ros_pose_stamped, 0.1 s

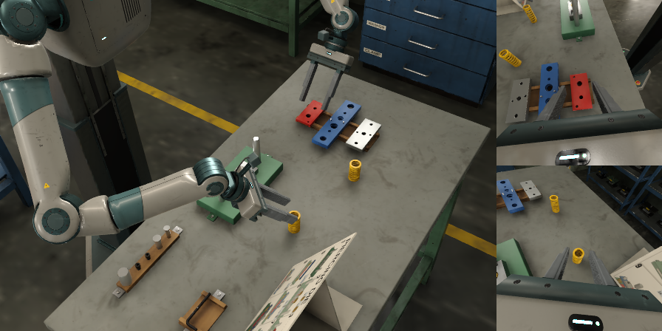R 643 -58 88, 47 51 -72, 74 -67 0, 50. L 488 362 61, -3 -64 -77, -100 4 0, 67. Base. Camera 1090 -808 1214, -40 54 -74, 84 55 -6
right_pose: {position: {x: 0.6429, y: -0.0582, z: 0.0881}, orientation: {x: -0.848, y: -0.376, z: -0.343, w: 0.151}}
right_gripper: {position: 0.0500}
left_pose: {position: {x: 0.4878, y: 0.3620, z: 0.0608}, orientation: {x: 0.651, y: -0.679, z: 0.234, w: 0.246}}
left_gripper: {position: 0.0667}
base: {forward: 0.0000, left: 0.0000, turn_left: 0.000}

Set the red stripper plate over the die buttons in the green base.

right_pose: {position: {x: 0.6429, y: -0.0581, z: 0.0881}, orientation: {x: -0.848, y: -0.375, z: -0.343, w: 0.151}}
left_pose: {position: {x: 0.4868, y: 0.3590, z: 0.0516}, orientation: {x: 0.651, y: -0.679, z: 0.234, w: 0.246}}
base: {forward: 0.0000, left: 0.0001, turn_left: 0.000}
